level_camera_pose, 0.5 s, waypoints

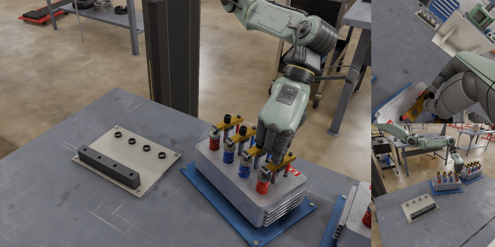R 205 506 546, -3 100 -2, -59 -3 -81, 6, tips 20 38 149, 22 73 150, 8 54 83, -13 51 74. Base. Camera 703, 0 61 79, 100 1 0
R551627386497600498441497419006t500500500i500500500m500500500r500500500 B500500500

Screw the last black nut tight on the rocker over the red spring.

R551627386497600498441497419000t484507499i514495499r500500499
